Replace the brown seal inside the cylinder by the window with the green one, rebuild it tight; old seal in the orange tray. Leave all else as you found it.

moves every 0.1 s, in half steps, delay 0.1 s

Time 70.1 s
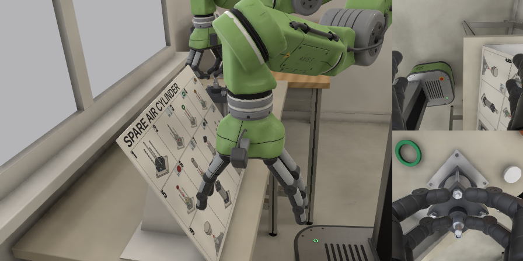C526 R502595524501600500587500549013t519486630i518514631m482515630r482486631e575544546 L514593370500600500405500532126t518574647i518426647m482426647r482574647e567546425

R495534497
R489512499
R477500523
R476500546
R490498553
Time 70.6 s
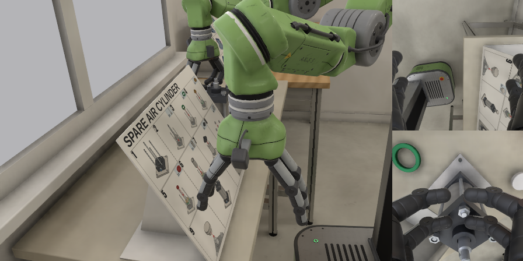C526 R499601525501600499587499549013t519486630i518514631m482518631r482486631e573547547 L515593370500600500405500532126t518574647i518426647m482426647r482574647e567546425

R512500534m500495499
R533500493
R534498459m500499500
R515496452
R491500469e479484485 Le498502499
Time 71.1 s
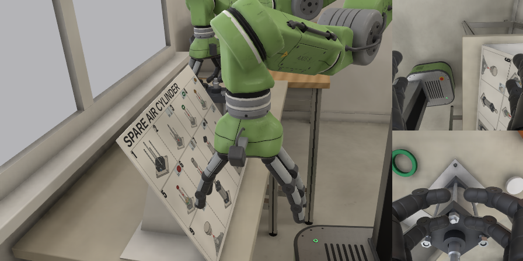C526 R502601526500600499587500548013t519486630i518514631m482514631r482483631e576548548 L514593371500600500405500532126t518574647i518426647m482426647r482574647e567546425

R472496510
R469498546
R490500553
R512500536m500495498
R534500495
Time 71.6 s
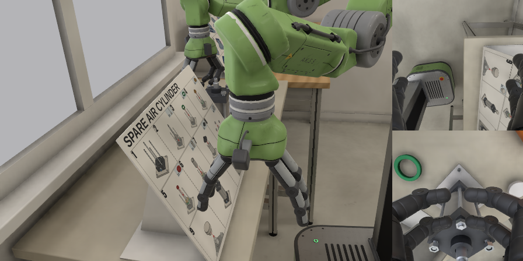C526 R498601530500600500587500549012t519486630i518514631m482516631r482486631e572546549 L515593370500600500405500532126t518574647i518426647m482426647r482574647e567547425

R536496459
R513496451
R491502469
R472498510
R471498544
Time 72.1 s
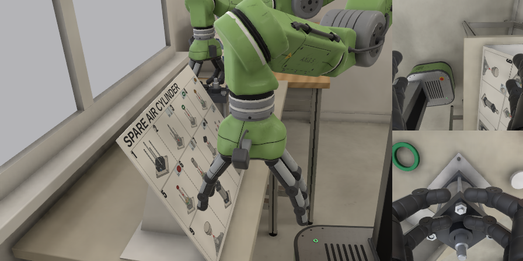C526 R500601523500600500587500549013t519486630i518514631m482514630r482485631e574547547 L515593370500600500405500532126t518574647i518426647m482426647r482574647e567547425

R490498553
R509498545
R530502498
R535498461
R528496459
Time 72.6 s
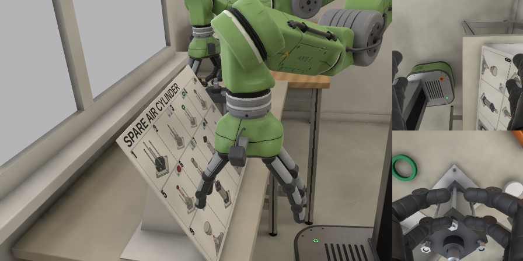C526 R500601530499600500588501548013t519486630i518514631m482514630r482484631e575547549 L514593371500600500405500532126t518574647i518426647m482426647r482574647e567547425

hold
Rr500504498
R502500501r500501499
R497502505
R487500498
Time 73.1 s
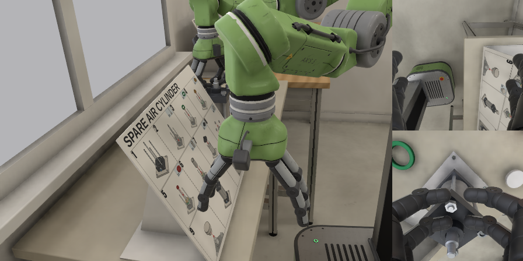C526 R504601524500600500587500549012t519486630i518514631m482514630r482486630e577548548 L515593370500600500405500532126t518574647i518426647m482426647r482574647e567547425

R475498493
R470498513
R474498539
R491496548
R515498531
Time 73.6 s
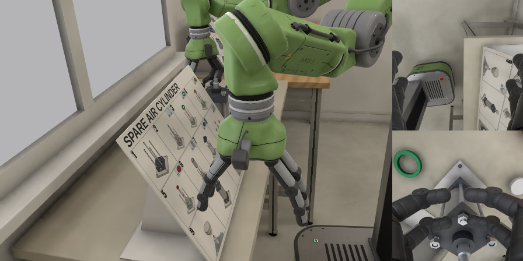C526 R498600528500600500587500549012t519486630i518514631m482517631r482486630e572546548 L515593370500600500405500532126t518574647i518426647m482426647r482574647e567547425

R534502495
R535498463
R514498454r500502500
R490500472
R472498510
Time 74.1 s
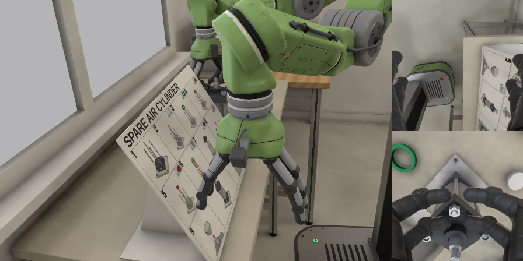C526 R502601524500600500587500549012t519486630i518514631m482514630r482485631e576547547 L515593370500600500405500532126t518574647i518426647m482426647r482574647e567547425

R471498544
R491498550m500499500
R514498534
R533500493
R532498460
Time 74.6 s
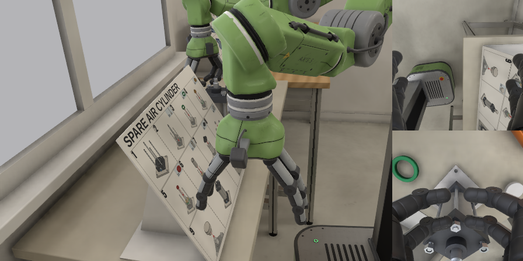C526 R500601531500600500587500549012t519486630i518514631m482515631r482486631e574547549 L514593371500600500405500532126t518574647i518426647m482426647r482574647e567547425

R513498452
R492500471r500504498
R472496510
R471498544
R491500550
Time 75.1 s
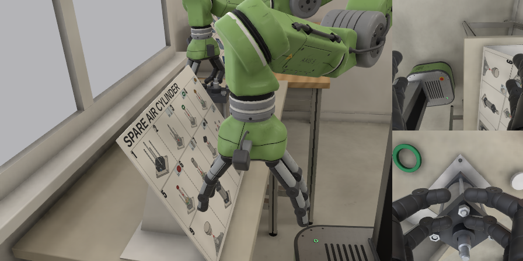C526 R500600524501600499587499549012t519486630i518514631m482516631r482486630e573546547 L515593369500600500405500532126t518574647i518426647m482426647r482574647e567547425

R508500543
R530502498
R533496462
R515496450
R496500464
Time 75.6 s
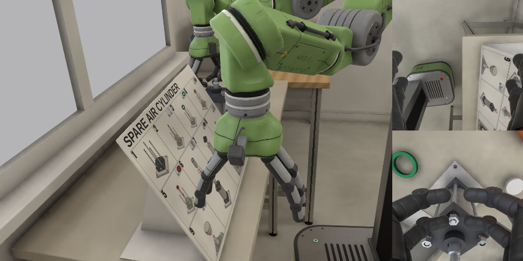C526 R502600527500600499588501548012t519486630i518514631m482515631r482483631e576547549 L514593371500600500405500532126t518574647i518426647m482426647r482574647e567547425

R473498508
R471498544
R491500550
R510498541
R530502498
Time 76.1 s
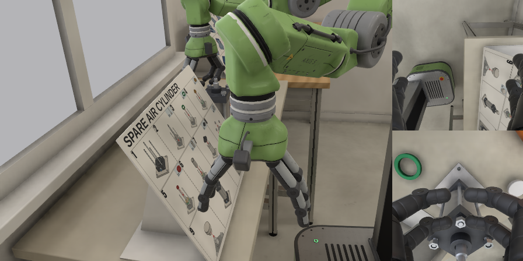C526 R499600530500600500587500549012t519486630i518514631m482515631r482486630e572546548 L515593370500600500405500532126t518574647i518426647m482426647r482574647e567547425

R535498461
R522496454
R512500461
hold
R498498499r500501500
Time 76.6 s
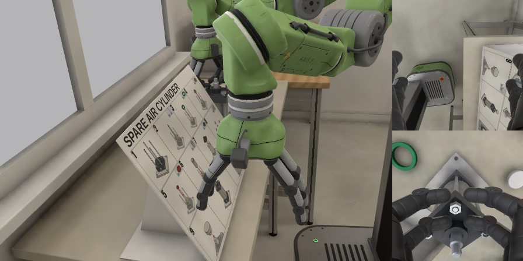C526 R502600524500600500587500549012t519486630i518514631m482514631r482485630e576547547 L515593370500600500405500532126t518574647i518426647m482426647r482574647e567547425

hold
hold
hold
hold
R505498496
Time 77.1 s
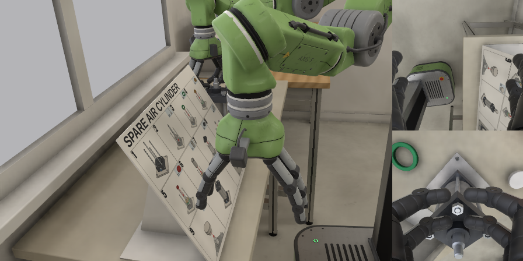C526 R502600524500600500587500549012t519486630i518514631m482514631r482486630e575547547 L514593370500600500405500532126t518574647i518426647m482426647r482574647e567547425

hold
hold
hold
hold
R496498499
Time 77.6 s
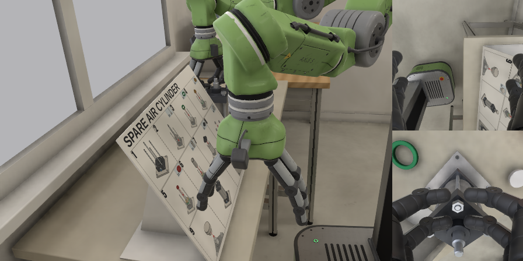C526 R502600523500600500587500549012t519486630i518514631m482514631r482486630e575547547 L515593370500600500405500532126t518574647i518426647m482426647r482574647e567547425

R487498499
R479498521
R475498544
R493498548
R513498532
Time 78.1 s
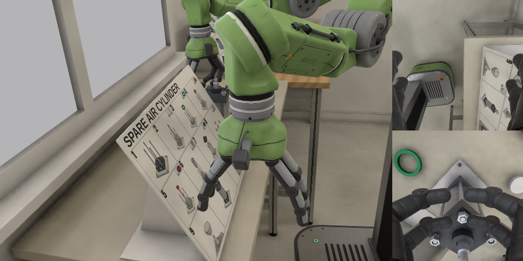C526 R498600528500600500587500549012t519486630i518514631m482517632r482486630e572546548 L515593370500600500405500532126t518574647i518426647m482426647r482574647e567547425

R533502493
R535498461
R515498452
R490500472
R470498511
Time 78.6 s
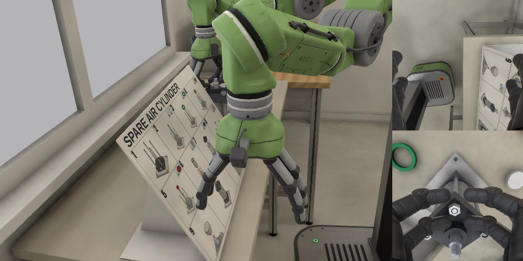C526 R502600524500600500587500549012t519486630i518514631m482514631r482485631e576548547 L515593370500600500405500532126t518574647i518426647m482426647r482574647e567547425

R471500544
R493500550
R514496534m500495498
R533500493
R534498459
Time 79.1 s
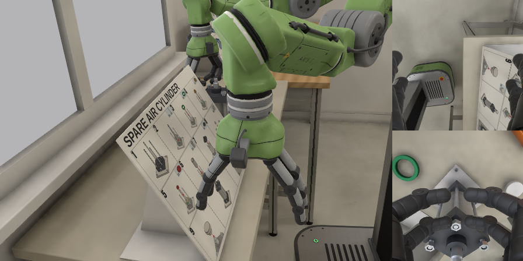C526 R500600530500600500587500549012t519486630i518514631m482515631r482486631e574547549 L514593371500600500405500532126t518574647i518426647m482426647r482574647e567547425

R515498452
R492500471
R470496511
R471500544
R493500550
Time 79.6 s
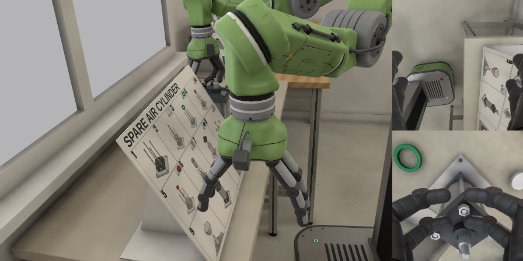C526 R499600524501600500587499549013t519486630i518514631m482517632r482485631e573546547 L515593369500600500405500532126t518574647i518426647m482426647r482574647e567547425

R512498536
R531500493
R534496459
R517498449
R491500469
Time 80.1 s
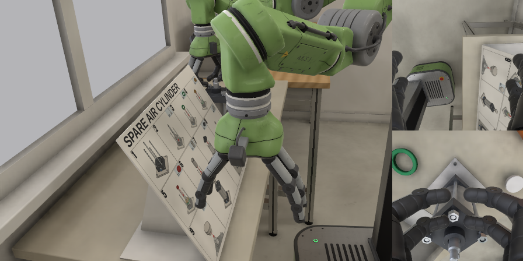C526 R502600526500600500588500548013t519486630i518514631m482514631r482483631e576548548 L514593371500600500405500532126t518574647i518426647m482426647r482574647e567547425

R472496510
R469498546
R493500550
R512498536
R533502493
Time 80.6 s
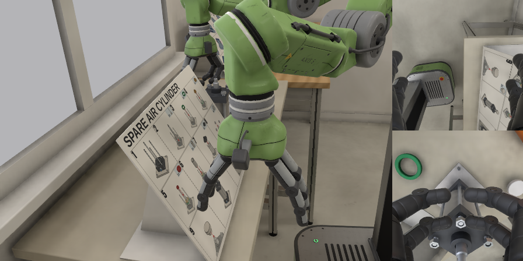C526 R499600530500600500587500549013t519486630i518514631m482515631r482486631e572546548 L515593370500600500405500532126t518574647i518426647m482426647r482574647e567547425

R534498459
R517498449
R493500469
R471498508
R469500544
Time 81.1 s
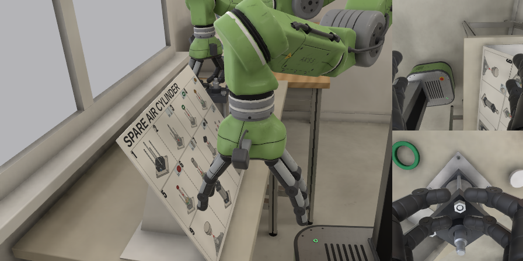C526 R501600523500600500587500549013t519486630i518514631m482514631r482485631e575547547 L515593370500600500405500532126t518574647i518426647m482426647r482574647e567547425

R491500550
R512496536
R534500495
R535498461
R522500454
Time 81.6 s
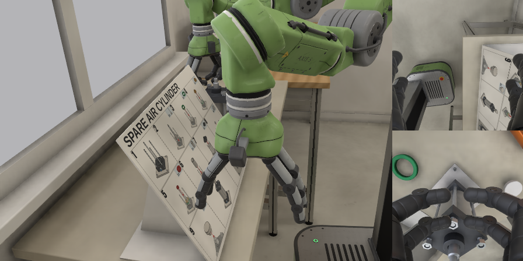C526 R502600528500600499588501548013t519486630i518514631m482514631r482482632e576548548 L514593371500600500405500532126t518574647i518426647m482426647r482574647e567547425

R506500469
hold
hold
hold
hold
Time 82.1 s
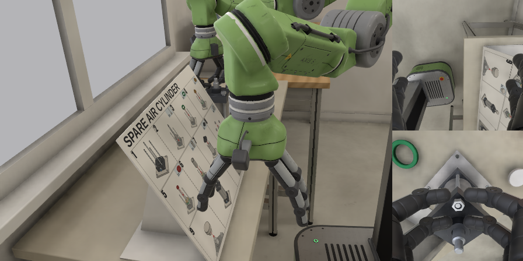C526 R502600523500600500587500549013t519486630i518514631m482514631r482486631e575547547 L515593370500600500405500532126t518574647i518426647m482426647r482574647e567547425

R502498501
hold
hold
R502498499
hold
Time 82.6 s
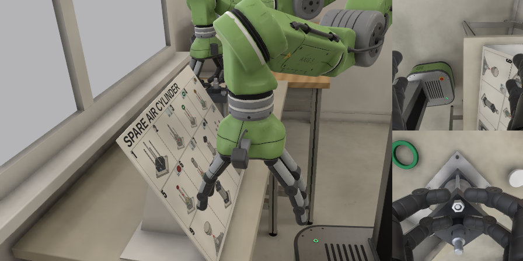C526 R502600523500600500587500549013t519486630i518514631m482514631r482486631e575547547 L515593370500600500405500532126t518574647i518426647m482426647r482574647e567547425

hold
hold
hold
R504474501
R504450501t500497501i500503500m500503500r500497500
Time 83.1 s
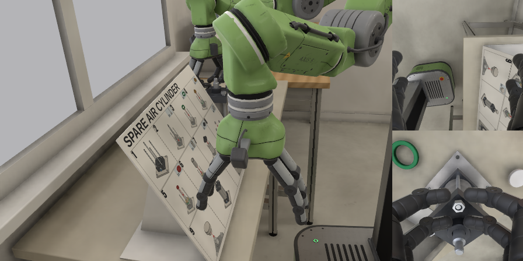C526 R502599523500600500587500549013t519486630i518514631m482514631r482486631e575547547 L514593370500600500405500532126t518574647i518426647m482426647r482574647e567547425

R504444499500506500500t500491501i500509500m500509500r500491500
R505456496500514500500t500486501i500514500m500514500r500486500
R505474495500516500500t500484502i500517503m500517503r500483503
R505490495500516500500t500486507i500518510m500517510r500483510
R505498495500516500500t500485514i500513514m500514514r500487514
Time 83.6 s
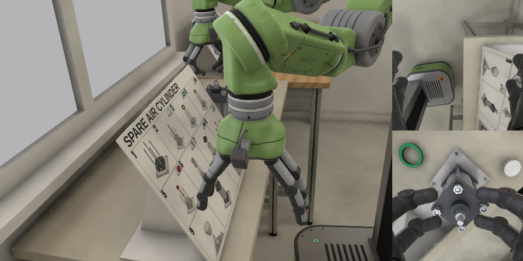C526 R503589522500600500591500541045t519469633i518530633m482530633r482470633e575543546 L515593370500600500405500532126t518574647i518426647m482426647r482574647e567547425

R507498494500518500500t500483513i500514511m500515511r500486511
R507498496500518500500t500487507i500512506m500513506r500487506
R507498496500516500500
R507498496500516500500m500504501
R507498494500516500500
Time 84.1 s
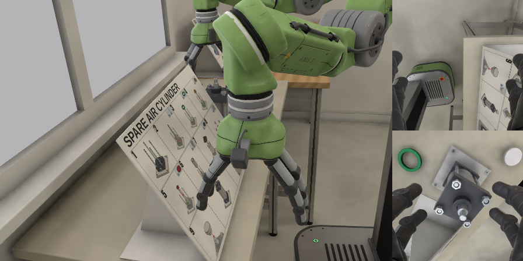C526 R504589520500600500596500527084t519450647i518550647m482550646r482450646e575544545 L515593370500600500405500532126t518574647i518426647m482426647r482574647e567547425

R507498494500516500500
R505498495500516500500
R505498496500518500500
R507498496500518500500
R507498494500516500500
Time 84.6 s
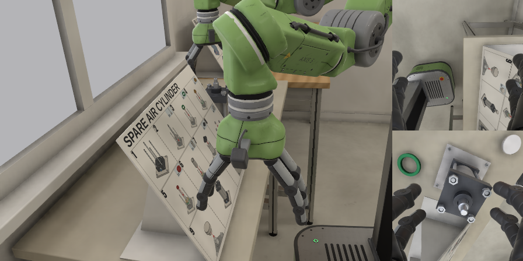C526 R505589519500600500599500511085t519449647i518551647m482551647r482449646e575545545 L515593370500600500405500532126t518574647i518426647m482426647r482574647e567547425

R507498494500516500500
R507498494500516500500
R507500496500516500500
R507498496500516500500
R505498496498518501500
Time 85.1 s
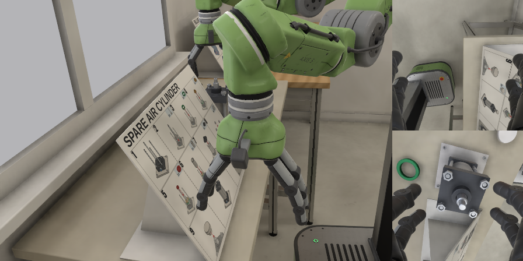C526 R506589517500600501600500497085t519449647i518551647m482551647r482449646e576545544 L515593370500600500405500532126t518574647i518426647m482426647r482574647e567547425

R505498495498518501500
R507498494500516500500
R507498494500516500500
R507500496500516500500
R507512496500516500500
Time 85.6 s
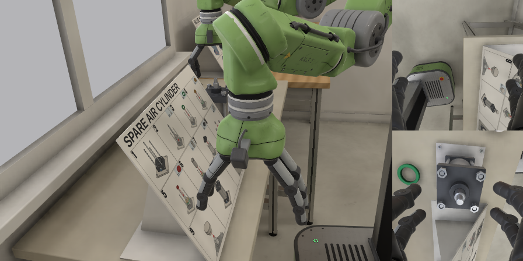C526 R507589515500600500598500482085t519449647i518551647m482551647r482449646e576546543 L515593370500600500405500532126t518574647i518426647m482426647r482574647e567547425

R507528496500516500500
R505562496500512500500e504526501
R502588499e509530504
R502590501e507534504 Le498500499
R503572503
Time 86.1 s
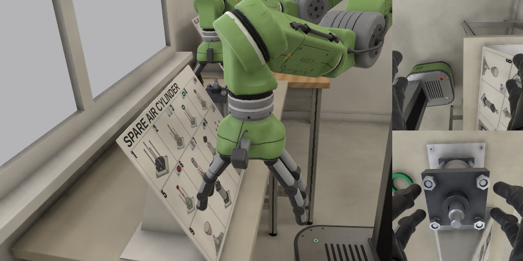C526 R507603514501600501596500472085t519449647i518551647m482551647r482449646e577551543 L515593370500600500405500532126t518574647i518426647m482426647r482574647e567547425

R503540503
hold
R502500501
Rt500505500i500497500m500497500r500503500
Rt500511495i500492498m500492498r500509498
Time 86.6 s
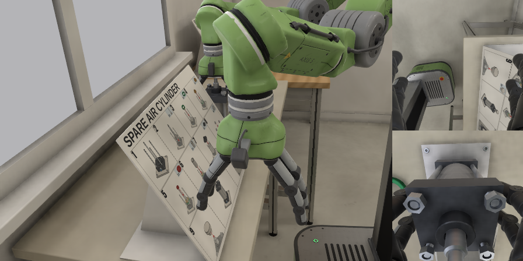C526 R507610514500600500596500472085t519449647i518551647m482551647r482449646e578555544 L515593370500600500405500532126t518574647i518426647m482426647r482574647e567547425

Rt500513491i500488493m500488493r500512493
Rt500508492i500487488m500487488r500513488
Rt500504494i500495493m500494493r500506493
Rt500499502i500500498m500496493r500502496
Rt500508502i500488500m500489500r500512500
